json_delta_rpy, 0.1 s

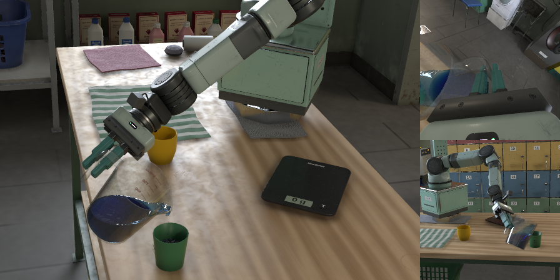R 723 -166 160, 77 -42 -48, -16 -86 49, 13. Camera 1718 386 829, -84 -27 -47, -33 94 6

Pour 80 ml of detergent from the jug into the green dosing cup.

{"arm": {"position": {"x": 0.0, "y": -0.8, "z": 0.0}, "rotation": {"roll": 0.4, "pitch": 0.3, "yaw": 0.1}, "grip": 0.00}}
